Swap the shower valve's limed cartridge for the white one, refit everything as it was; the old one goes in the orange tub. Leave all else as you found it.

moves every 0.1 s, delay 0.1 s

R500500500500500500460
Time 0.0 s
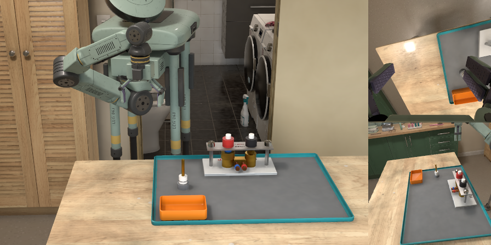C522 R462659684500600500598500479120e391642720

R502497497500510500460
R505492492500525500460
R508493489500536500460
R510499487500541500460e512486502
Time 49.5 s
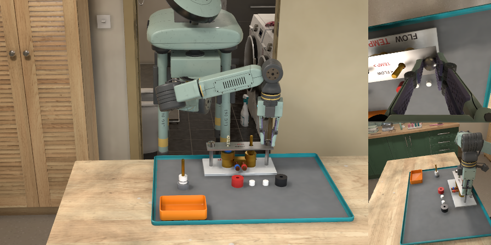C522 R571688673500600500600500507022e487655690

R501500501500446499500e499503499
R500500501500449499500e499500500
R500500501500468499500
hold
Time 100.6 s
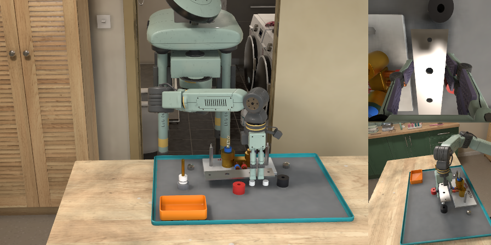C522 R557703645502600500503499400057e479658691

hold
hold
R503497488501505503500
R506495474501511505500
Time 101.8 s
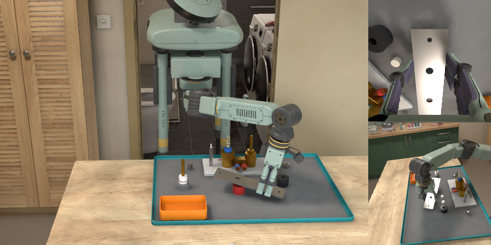C522 R564707624481598508468502405057e514661685

R500506500500500500500
hold
hold
hold
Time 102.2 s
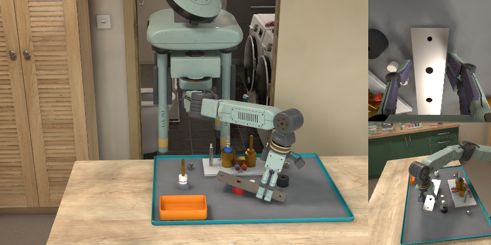C522 R564710623480598508468501405074e515662684

hold
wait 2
R502484499
R503468501500499499467
R498461512499496496500
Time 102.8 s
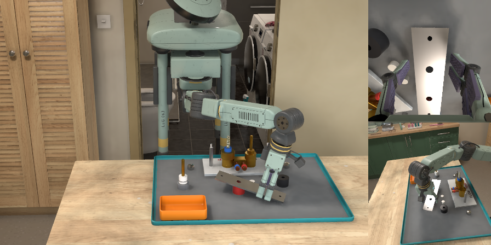C522 R564705623480598508468501405074e518659685

R488460523498493494500
R481463530498492493500
R479466535498491492500
R478469537499490491500
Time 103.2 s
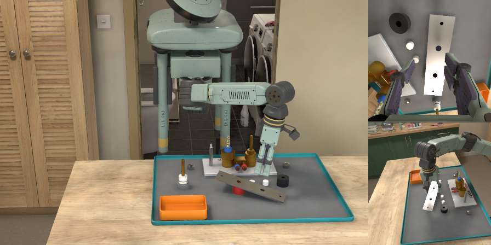C522 R560690632487599504477500403052e503651689

R476471537499490491500
R472479539500491494500
R470489542501492497500
R469496544501492498500
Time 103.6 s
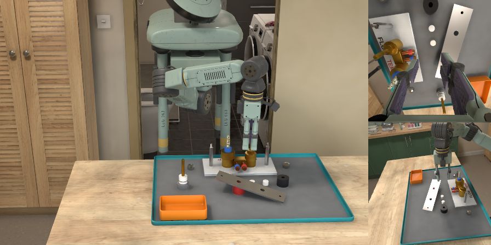C522 R548677651499600499493499400041e475645700

R471501543501493499500
R477504540501495500500
R485505534502497500500
R493504521
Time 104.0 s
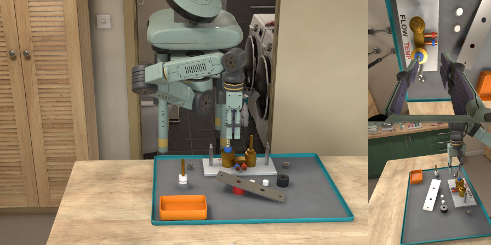C522 R538677667500600498501498400041e462645707

hold
hold
hold
R500512500
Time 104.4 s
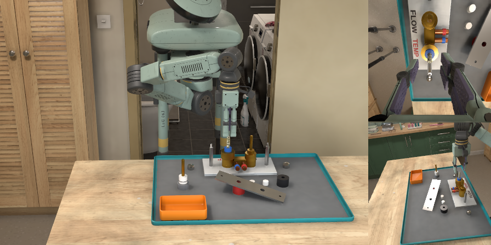C522 R536678672501600500502500400041e459646709

R500524500
R499530500500499500500
R499529500499499500490
R500523500500500500500
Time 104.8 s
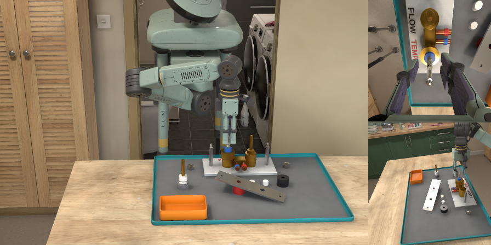C522 R536687672500600500503500400041e457650709

R500515500
R500507500
R500502500
hold
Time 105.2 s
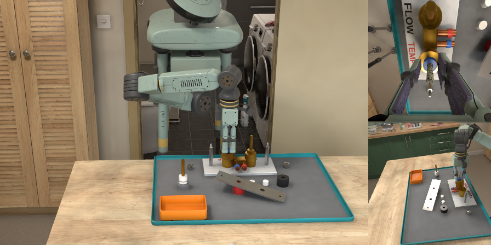C522 R536694672500600500503500400031e456653708

R500500500500500500468
hold
hold
hold
hold
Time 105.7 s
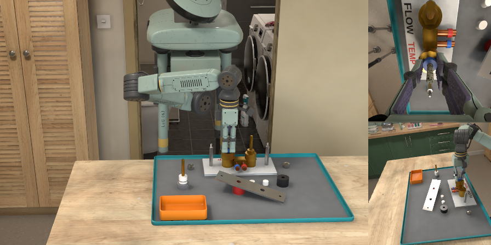C522 R536694672500600500503500400024e456653708

hold
hold
hold
hold
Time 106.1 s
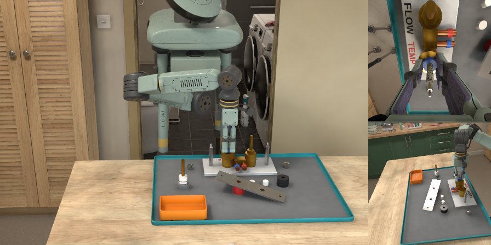C522 R536694672500600500503500400023e456653708

hold
R500493500
R500485500
R500477500
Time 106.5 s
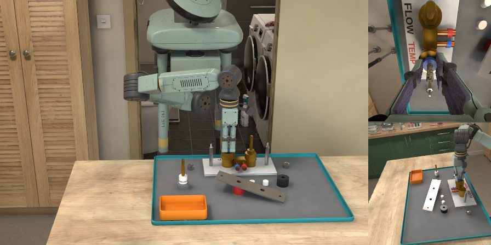C522 R536692672500600500503500400023e456652708

R500472500
R500471500
R500474500
R500485500
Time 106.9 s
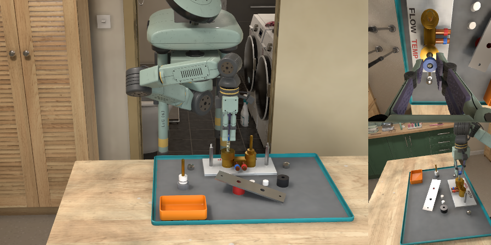C522 R536680672500600500503500400023e459647709

hold
R500500500
hold
R499499498
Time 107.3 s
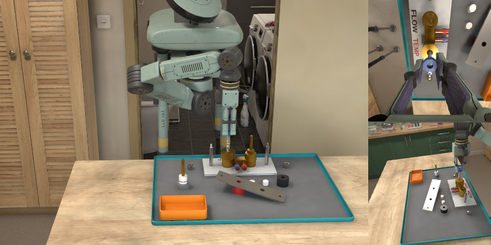C522 R536678672500600500503500400023e459646709

R495496489
R489495478
R484503468
R480512461
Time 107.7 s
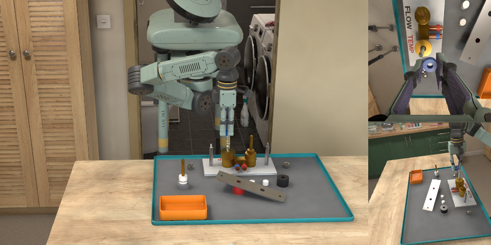C522 R532677663501600501503501400023e460648708

R480518460
R480521460
R481524461
R480526461
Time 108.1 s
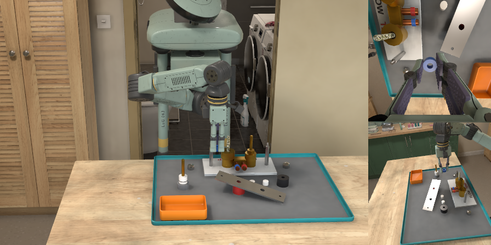C522 R523686646501600501503501400023e460654704

R481528462
R482530464
R484533466
R485535469
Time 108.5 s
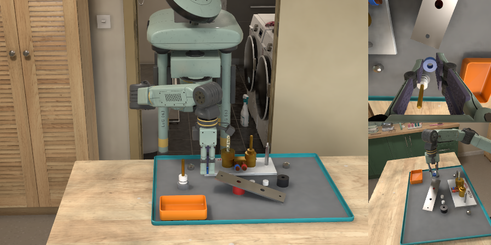C522 R515697632500600501503501400023e461659700

R490532478
R495526489
R498519496
R499512498499500500519
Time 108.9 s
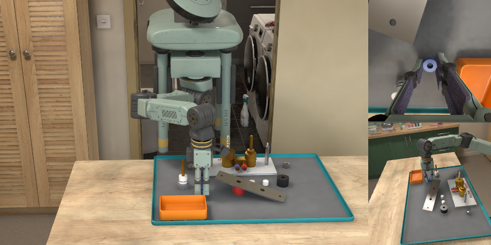C522 R512710624500600501503501400023e462666697

hold
R500501500
hold
hold
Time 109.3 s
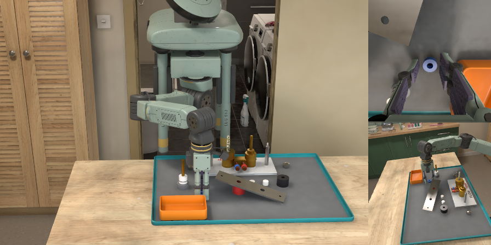C522 R512712624500600500503500400042e462668697

hold
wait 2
R501486502500502500500
R502471505500508500500
R507466514500524500500
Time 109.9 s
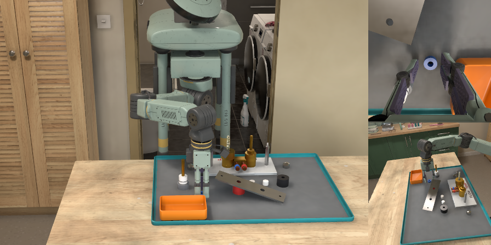C522 R512708624501600500500500400042e462667697

R511469523500539500500
R513472527500547500500
R514476528500548500520
R514479528501548500500
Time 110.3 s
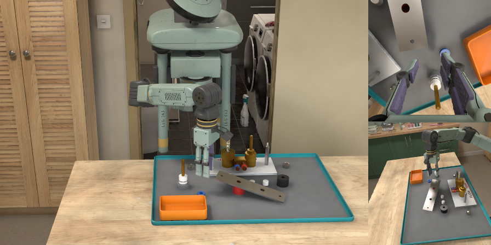C522 R518693636500600499437499422042e461655703

R515480528501549500500
R515481528501549500500
R514483528501548499500e498487510
R513485527500548499500e497497504
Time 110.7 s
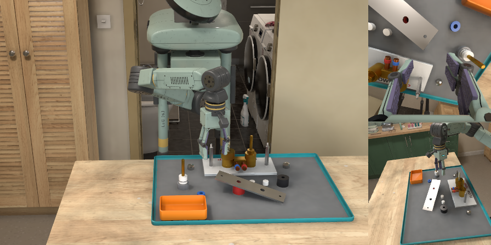C522 R524685648500600499401500484062e460646709

R514486528500549499500e498494506
R514486528501548500500e500494504
R514487528501547500500e500498501
R514490527501548499500e500498502
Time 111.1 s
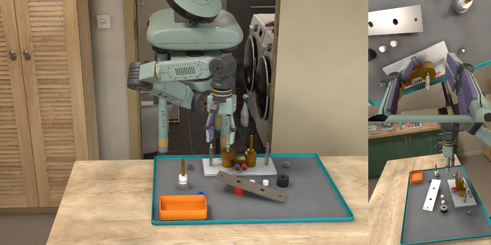C522 R530679659500600499412500547062e460644710

R513493526501547499500e500498502
R512499524501542500500e500501499
R510505520501535500500e499503498
R506505511500521500500e499502500
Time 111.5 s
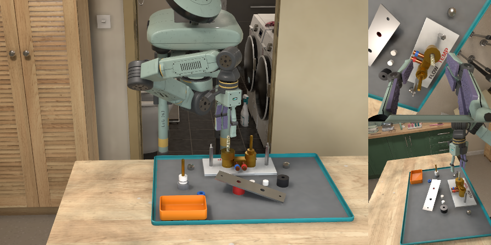C522 R535677670500600500460500592062e459643711

hold
hold
hold
R500510500501501500500
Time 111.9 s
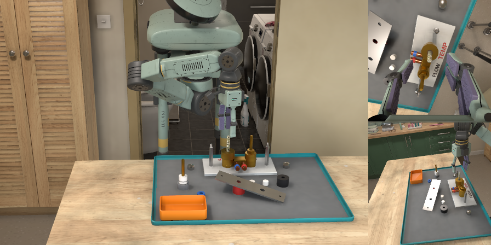C522 R536678672500600499471501596062e459643711

R500521500
R499526499500501500500
R499526500
R500526500
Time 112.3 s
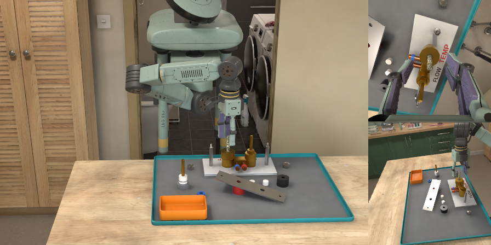C522 R536687672500600500473500596062e458646711

R500525500500500500493
R500520500
R500513500
R500506500
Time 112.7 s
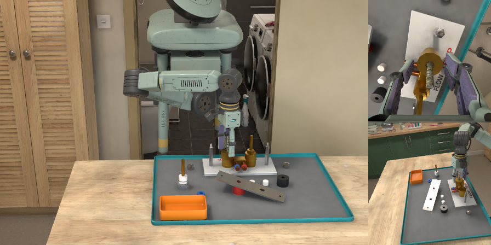C522 R536698672500600500473500596055e456650710

hold
R500500500
R500500500500500500460
R500500500500500500460
R500500500500500500460
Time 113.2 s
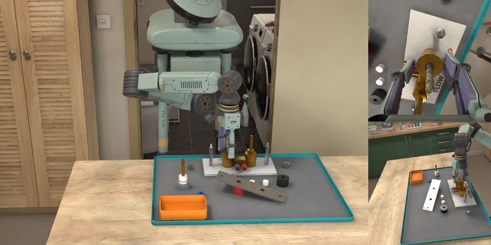C522 R536698672500600500473500596055e455651710

R500500500500500500460
R500500500500500500490
R500500500500500500490
R500500500500500500490
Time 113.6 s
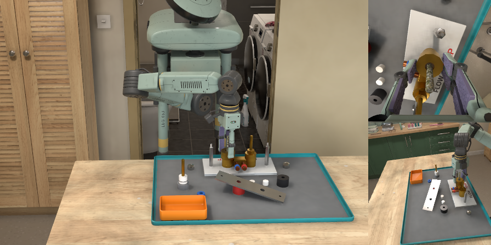C522 R536698672500600500473500596047e455651710

hold
hold
hold
R501500500500478500500e499513493
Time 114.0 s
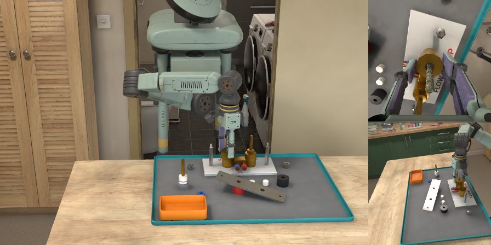C522 R536698672500600500473500596047e455651710

R501499500500456500500
R501499500500447500500
R501500500500447500500
R501500501500448500500e500508496
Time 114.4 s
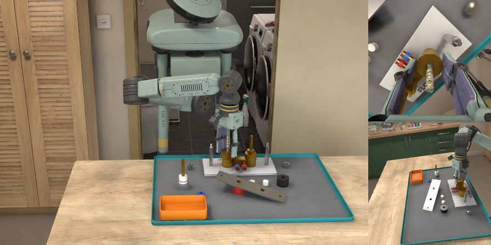C522 R536698672500600500421500562047e455660705

R500500501500448500500e500502499
R500500501500448500500e499499501
R500500501500446500500e499497502
R500500501500447500500e500499501
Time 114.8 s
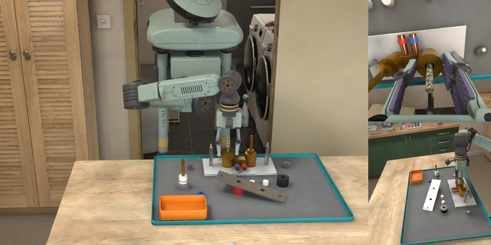C522 R536698672500600499400500497047e455660705

R500500501500447500500e500499501
R500500501500448500500e500502499
R500500501500447500500e500500500
R500500500500447500500e500500500
